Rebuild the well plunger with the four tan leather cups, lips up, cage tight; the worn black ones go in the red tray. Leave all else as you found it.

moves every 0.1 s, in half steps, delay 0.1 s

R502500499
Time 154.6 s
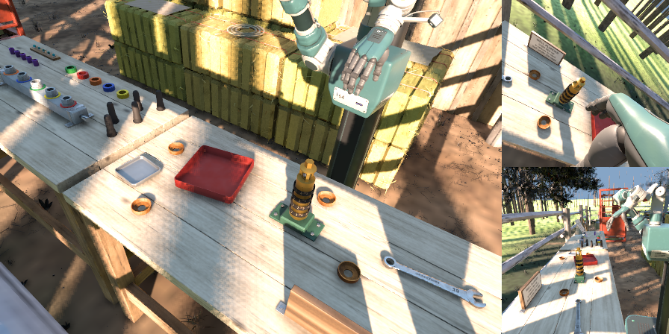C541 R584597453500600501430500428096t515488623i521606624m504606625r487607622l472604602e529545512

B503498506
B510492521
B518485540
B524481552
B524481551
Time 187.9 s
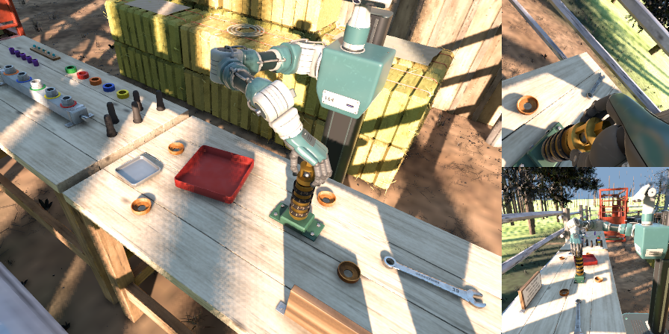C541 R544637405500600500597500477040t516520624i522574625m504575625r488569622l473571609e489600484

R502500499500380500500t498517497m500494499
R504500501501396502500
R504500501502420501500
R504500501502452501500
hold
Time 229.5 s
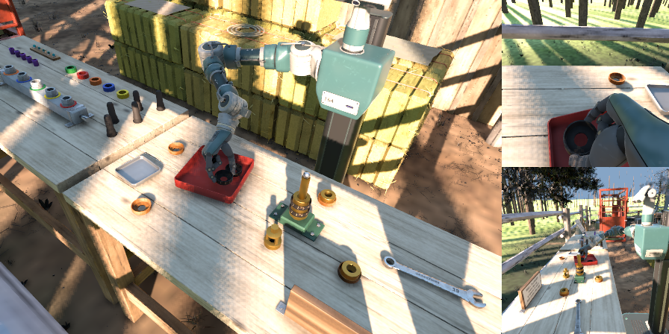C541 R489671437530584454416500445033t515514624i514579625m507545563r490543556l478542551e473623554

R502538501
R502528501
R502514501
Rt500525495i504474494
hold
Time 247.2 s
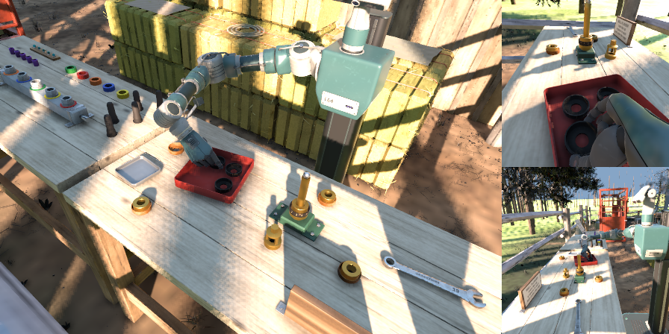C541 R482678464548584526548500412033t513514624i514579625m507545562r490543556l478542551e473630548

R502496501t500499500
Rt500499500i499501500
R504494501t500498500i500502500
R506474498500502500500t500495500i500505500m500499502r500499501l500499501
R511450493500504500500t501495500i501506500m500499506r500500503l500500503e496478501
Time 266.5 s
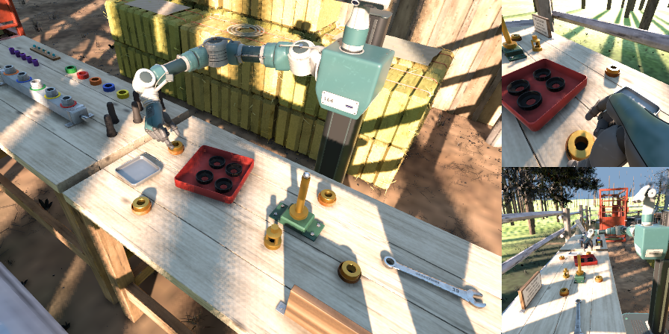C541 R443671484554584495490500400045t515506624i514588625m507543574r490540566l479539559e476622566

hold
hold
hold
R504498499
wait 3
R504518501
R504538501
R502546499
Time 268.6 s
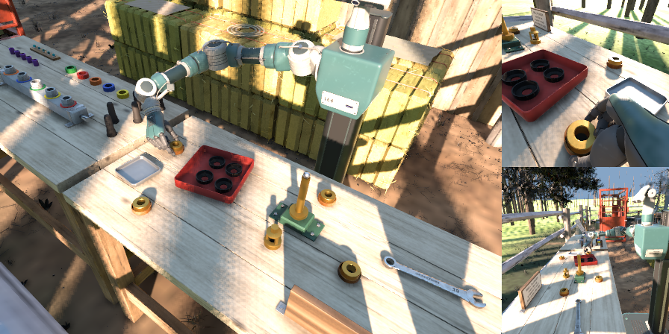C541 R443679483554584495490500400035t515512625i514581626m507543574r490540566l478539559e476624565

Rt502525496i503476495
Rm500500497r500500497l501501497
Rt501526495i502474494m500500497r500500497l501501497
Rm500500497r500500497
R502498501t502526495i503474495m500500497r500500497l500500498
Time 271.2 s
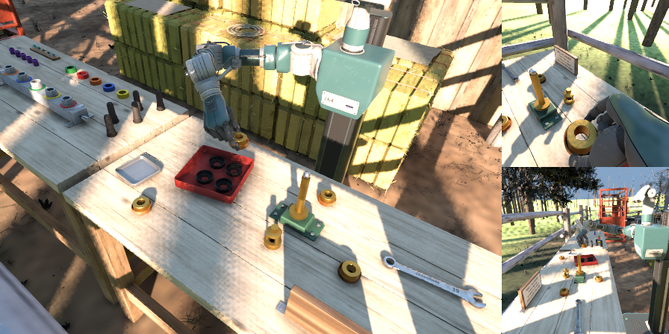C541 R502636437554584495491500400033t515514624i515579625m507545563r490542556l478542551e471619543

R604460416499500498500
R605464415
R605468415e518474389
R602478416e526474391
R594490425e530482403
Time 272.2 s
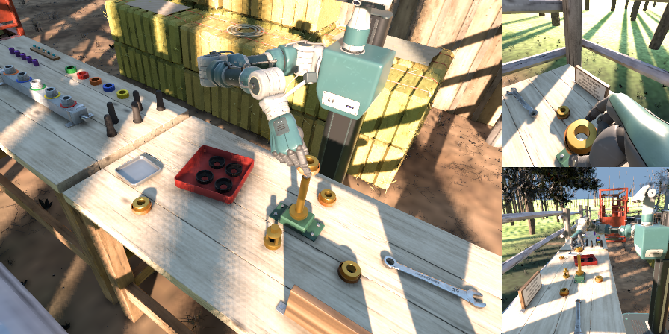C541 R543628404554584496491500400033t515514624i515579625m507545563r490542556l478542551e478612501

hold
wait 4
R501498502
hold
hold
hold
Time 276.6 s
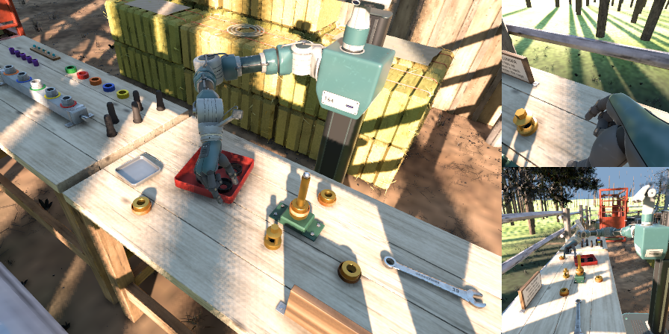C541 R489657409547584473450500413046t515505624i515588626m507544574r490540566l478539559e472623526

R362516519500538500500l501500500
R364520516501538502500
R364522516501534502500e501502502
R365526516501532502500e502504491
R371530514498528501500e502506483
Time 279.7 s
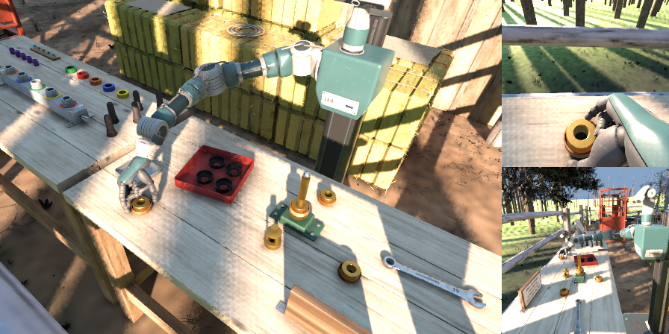C541 R430679413530584455417500445042t515508624i515586626m507544574r490540566l479539559e473631524

Rt500505500i500497500
Rt500506499i501492499m500500499r500500499l500500499
Rt501515498i502483498m500500497r500500497l500500497
Rt502522496i503476495
Rm500500497r500500497l501500497
Rt502526495i502474494m500500497r500500497
Rm500500497r500500497l501501498
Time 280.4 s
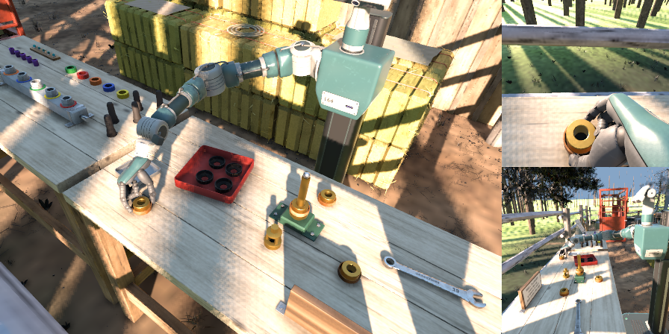C541 R430679413530584455417500445032t515514624i516579625m507544571r490540563l479539556e473631524

Ri502475495m500500497r500500497l500500498
hold
Rm500500497r500501497l500500498
R506486500
R508464500m500500497
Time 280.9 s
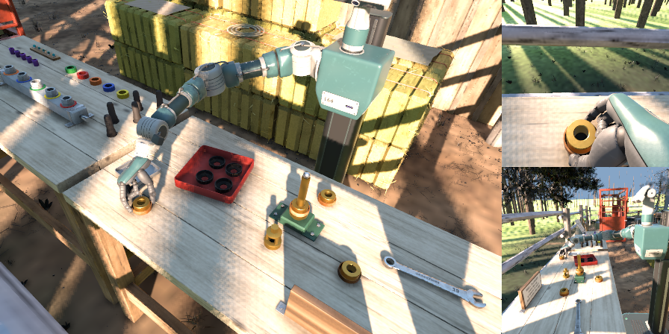C541 R430679413530584455417500445032t515514624i515579625m507544566r490541558l479540553e473631524

R526438497498496501500r499501498l500501499
R555416495498490501500
R583412494500482500500m500501499r499501499l500501499e494468522
R603412489500476500500e495466518
R615422487500474500500e495470512
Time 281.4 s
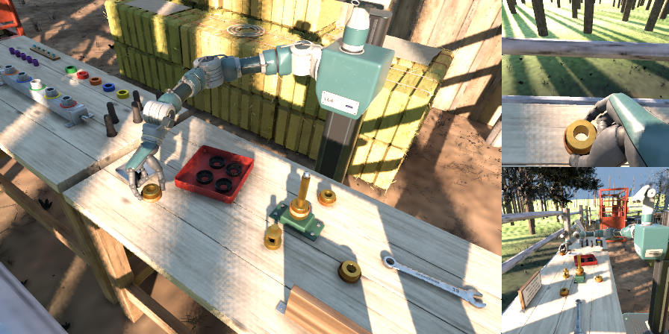C541 R442663412534584457421500438033t515514624i515579625m507545563r490542556l478541551e472626528

R621428486500472500500
R623430487500470500500
R624432485500466500500
R626436484500464500500
R626438484500464500500e501484475
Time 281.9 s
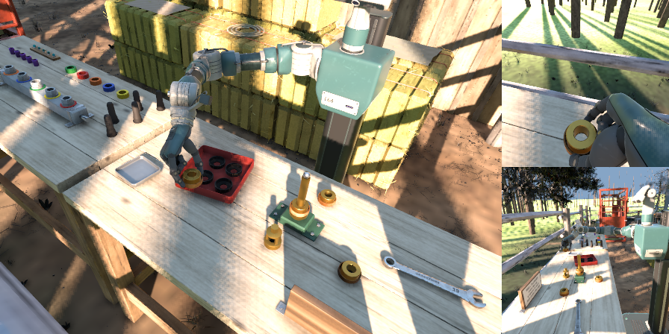C541 R472646410543584467440499420033t515514624i515579625m507545563r490542556l478541551e471620529

R629440486499466498500e503480464
R631444485501466498500e504482462
R631450485502466499500e506484455
R630452483500466500500e509484448
R632452483498468501500e511482443
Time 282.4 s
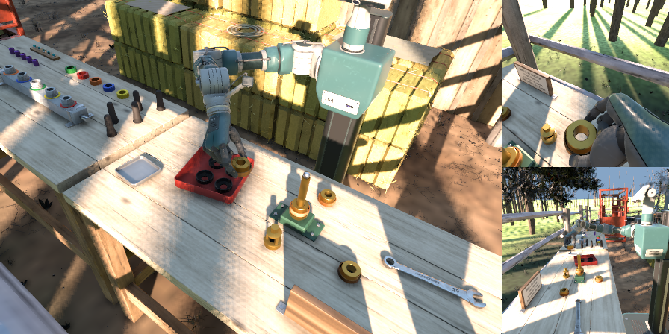C541 R504633407551584481465500406033t515514624i515579625m507545563r490542556l478541551e472615520

R635460484500472500500e515486440
R633466487500476500500e519484435
R629480488500478500500e522488436
R607496490499482498500e519492449
R573516493499488498500e513508465
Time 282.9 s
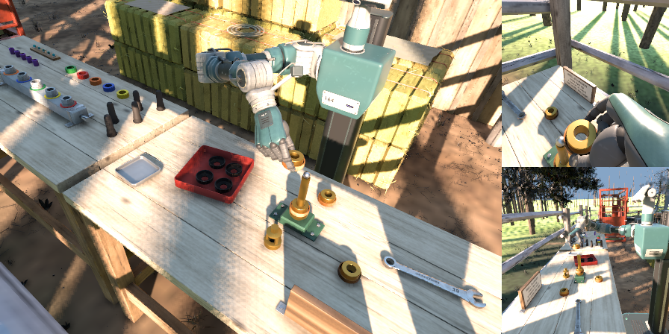C541 R536625405553584493487500401033t515514624i515579625m507545563r490542556l478541551e476611505

R538522496e506514484
Re503512495
Rt504526495r500501499l500501500
hold
hold
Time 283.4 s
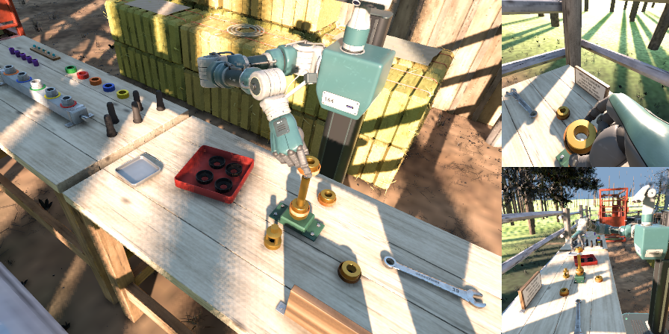C541 R543628404554584495491500400033t515514624i515579625m507545563r490543556l478542551e478612501

hold
hold
R502500501
hold
R502500501
hold
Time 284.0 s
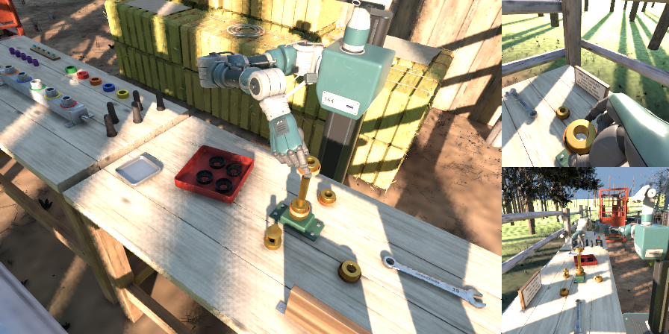C541 R543628404554584495491500400033t516514625i515579625m507545563r490543556l478542551e478612501

R502498499
hold
R502500499
R502510501
R502520501t501526495
R502526501
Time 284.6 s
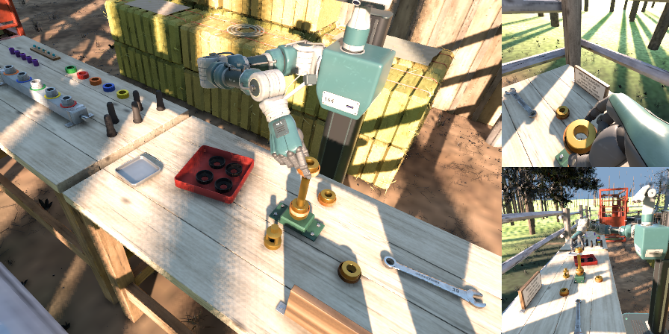C541 R543630404554584495491500400033t516514625i515579625m507545563r490543556l478542551e478613501

R502528499
R504532499
R504542501
R502562501e498528509
R502580501e499536511
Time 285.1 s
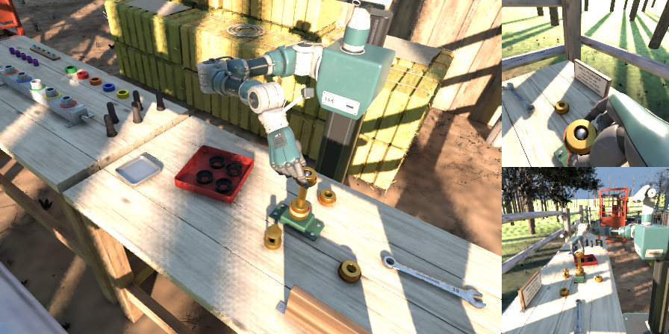C541 R543639404554584495491500400033t515514624i515579625m507545563r490543556l478542551e478617502

R502588501e501542510
R502582501e502540508
R502562501
R502540501501500502500
R502518499
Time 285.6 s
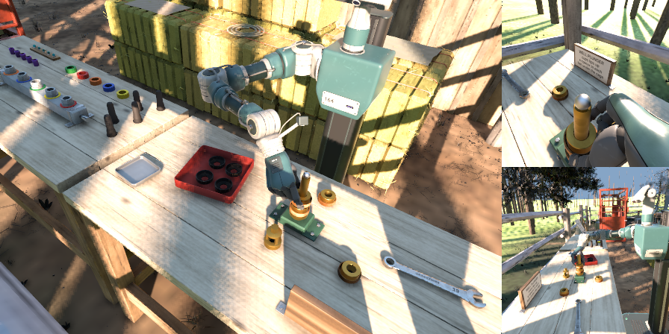C541 R543658404555584495491500400033t515514624i515579625m507545563r490543556l478542551e478626504

hold
hold
hold
R504500501500498500500t501513498i501487498
Rt499500500i500500501
Rt500499500i500501500
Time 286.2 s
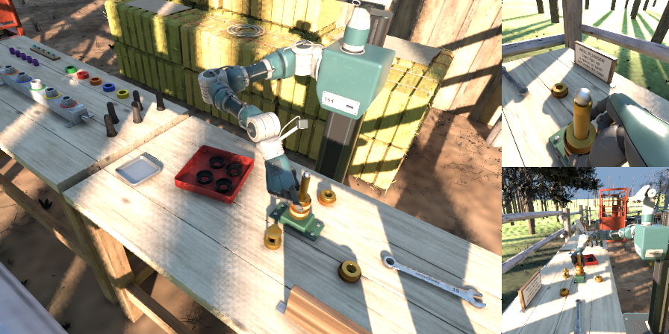C541 R543659404554584495492500400034t515514624i515579625m507545563r490543556l478542551e478627504

Rt500499500i500501500
R502500501500498500500t500498500i500501500
R502494499t500498500i500502500
R502472499t500493500i500507500m500499504r500499504l501498502
R502444501t500495500i500505500m500499506r500499503l500499503
R504412501m500500506r500498506l501498505
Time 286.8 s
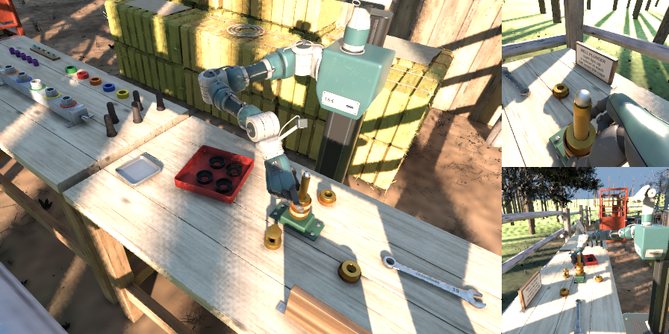C541 R543658404554584496492500400040t515509625i515584626m507545564r490542557l478542551e478626504

R504392501m500500506r500499504l500499504
R504380501m500499505e499440490
R505386503t500499500i500501500r500500502l500500502e501438487
R515412510r500500502
R531450521m499500501r500500502l501500502
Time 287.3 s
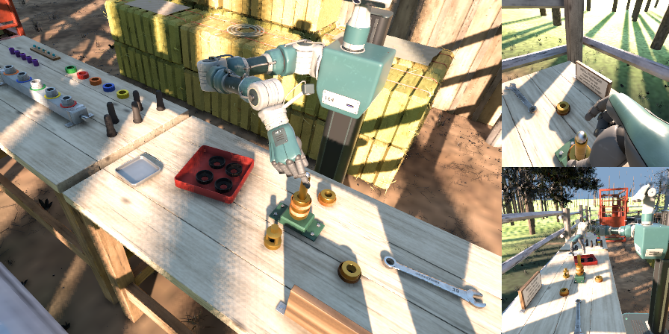C541 R543632404554584496492500400045t515506625i515587626m507543573r490541563l478540557e478614501

R554492539r500500502
R573532557
R585570568500502500500l500499501
R582590567r500499501
R572608557
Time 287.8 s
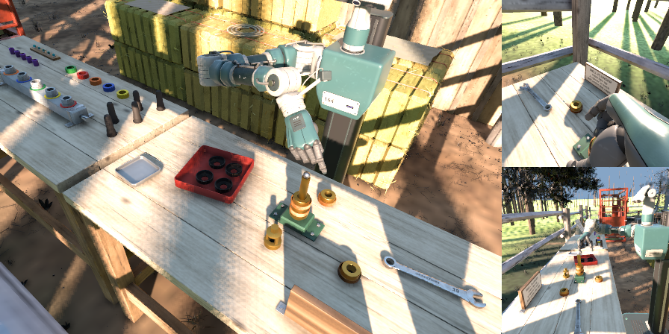C541 R556633415554584496492500400045t515505625i515588626m506543574r490541565l478539559e477613503

R560618546e502560506
R544624534500502500500
R529620523
R516598512
R505568505
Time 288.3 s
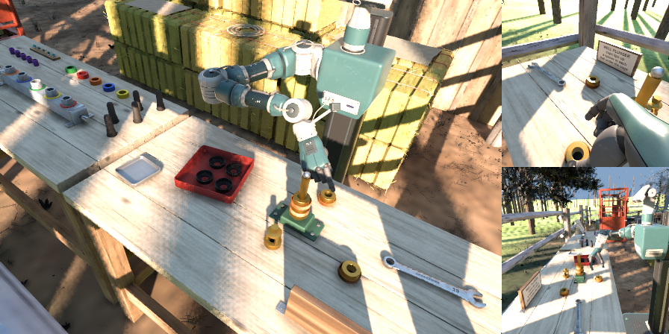C541 R569661426554584495491500400045t515505625i515588626m506543574r490540566l478539560e478629504

R502534499
hold
hold
hold
hold
R504520501
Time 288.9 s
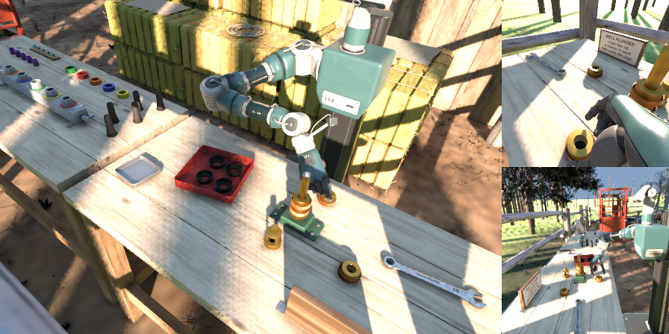C541 R569670427554584495491500400045t515505625i515588626m506543574r490540566l478539560e479635506

R504540501
R504546501e504520505
R502536499
R502520499
hold
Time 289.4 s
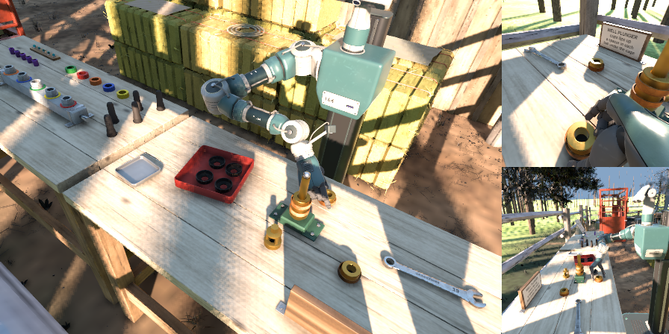C541 R570678426554584495491500400045t515505625i515588626m506543574r490540566l478539560e480638506

hold
R502500501t500502500i500499500
Rt500507500i500493500
Rt500511500i500490500
Rt500511500i500490500
Rt500510500i500498500
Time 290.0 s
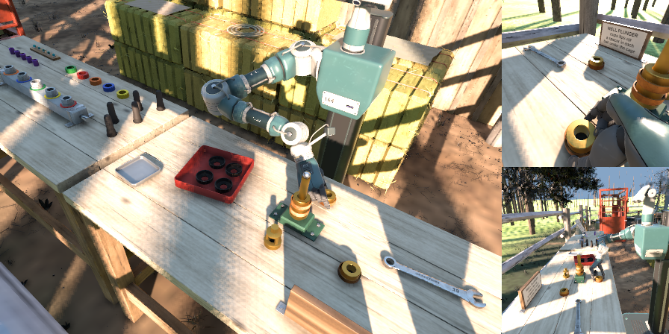C541 R570679427554584495491500400034t515513625i515581626m506543574r490540566l478539560e480639507

Rt500505499i501492499m500500499r500500499l501501499
Rt501514498i502482497m501500497r500500497l501501497
Rt502522496i503474495
Rm500500497r500500497l501500497
Rt502526495i503474495m500500497r500500497
Rm500500497r500500497l501500498
Rm500500497r500500497l500500498
hold
Ri502474494m500500497r500501497l500500498
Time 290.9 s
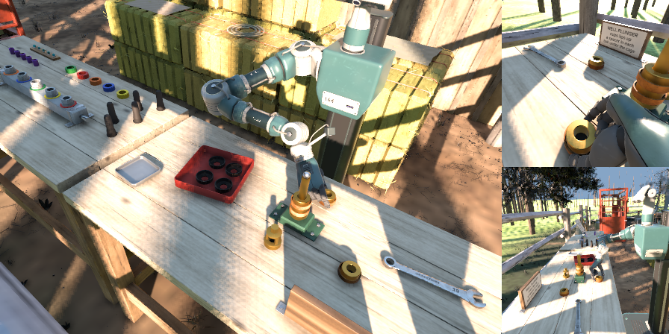C541 R570679427554584495491500400032t515514624i516579626m506543567r490540560l479540554e480639507

R502486499
R502466501m500500497l500501498
R502432499
R499400498m500501498r500501499l500501499
R496376493e489420482
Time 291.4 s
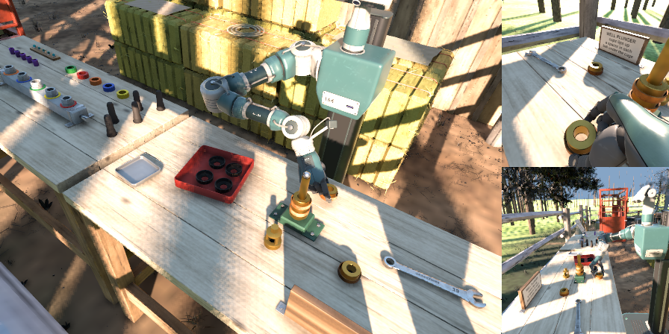C541 R570670426554584495490500400032t515514625i515579625m506543564r490541557l478540552e479636506

R489366489e490414486
R477368477m500501500r499501499l500501499e492414492
R462374469e495426497
R449384458
R434396448
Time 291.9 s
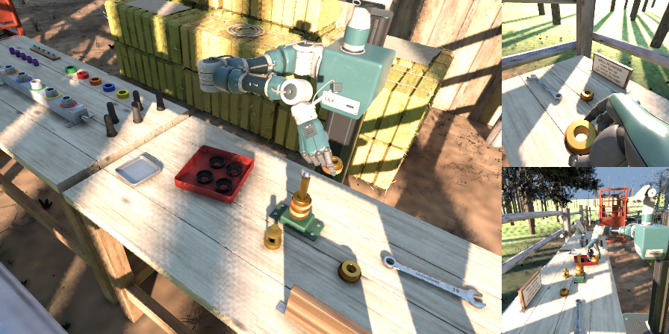C541 R563639421554584495491500400033t515514625i515579625m506545563r490542556l478542551e477616503

R423420438
R417452431e504484493
R428484441
R452510459500500500500
R478520481
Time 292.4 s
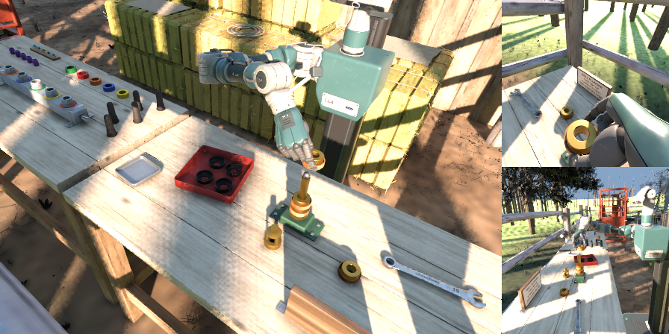C541 R545626406554584495491500400033t515514625i515579625m506545563r490542556l478542551e478609501

R494514493
hold
hold
hold
R504508499e498502501
R504518499e498504501
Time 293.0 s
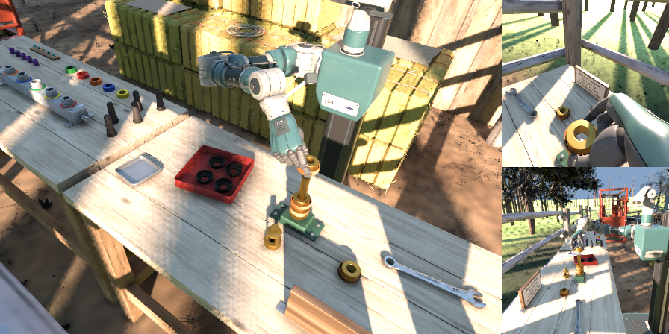C541 R543628404554584495491500400033t515514625i515579625m506545563r490542556l478542551e478611501

R504526499e497506505
R502528501e499516504
R502524501e499514502
R504526501
R504542501
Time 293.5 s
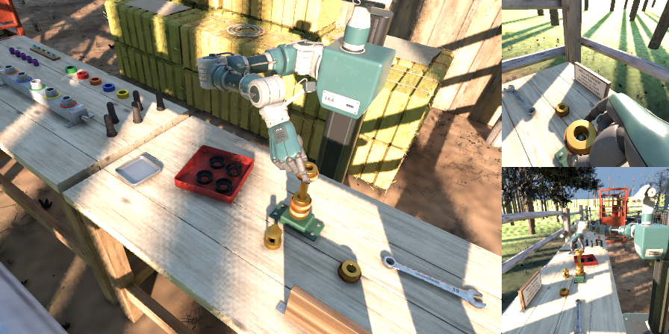C541 R543634404554584495491500400033t515514625i515579625m506545563r490542556l478542551e478613502

R502556501
R502568501
R502564499
R502550499
R502532501
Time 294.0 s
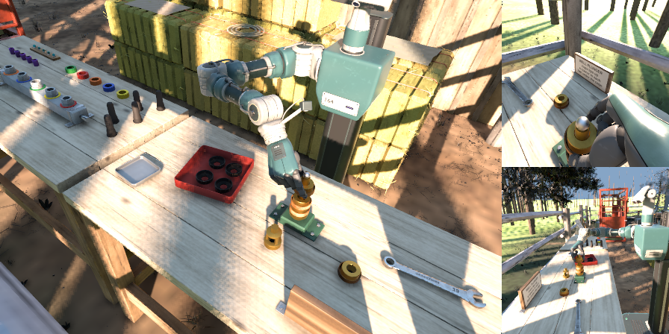C541 R543648404554584495491500400033t515514625i515579625m506545563r490542556l478542551e477621503

R502514501
hold
hold
Rt502519497i502481497r500501500
R502498501500502500500t501507499i501493499
Rt500499500i500501500r500499500
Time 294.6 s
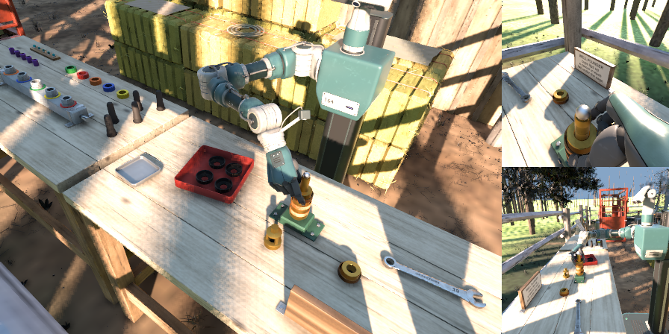C541 R543653404554584495491500400033t515514625i515579625m506545563r490542556l478542551e477623503

Rt500499500i500501500r500499500
Rt500499500i500501500
R504494499500502500500t500498500i500502500
R504474499t500495500i500505500m500499502r500500501l500499501
R504448501t500494500i500506500m500499505r500499504l501497503
R506412498501506502500t500496500m500498507l500499504
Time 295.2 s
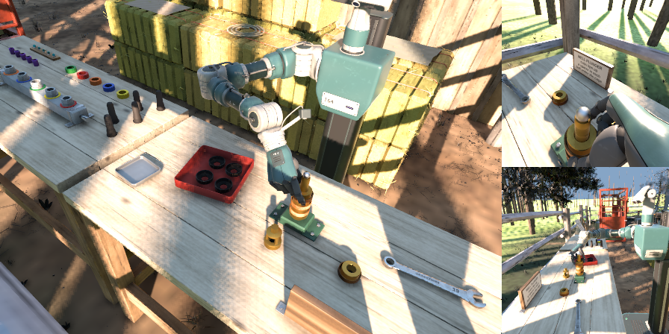C541 R543651404554584494489500401039t515510625i515583625m506545563r490542556l478541551e477622503

R509390495501514502500m500499507r500499507l501499503
R518380483500520500500m500500506l501500505e511430472
R528396467500524500500i500501500r500500504e522428459
R540436448500524500500r500500502l500500504
R549488435500524500500m500500501r500500502l500500502
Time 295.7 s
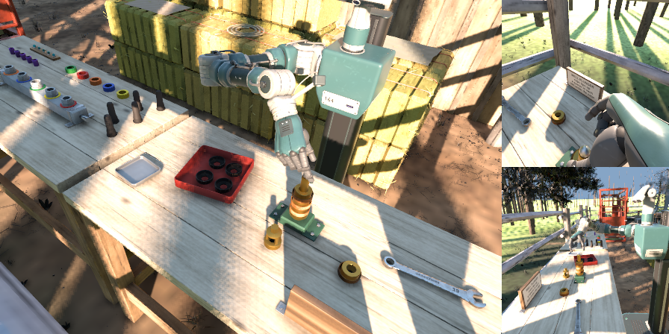C541 R546626400553584487477500403045t515505625i515588625m506543573r490540564l479539558e480608498

R556536423500528500500r500500501
R559572420500534500500
R558598422500536500500
R555608429498536501500
R551614434498534501500e566548430
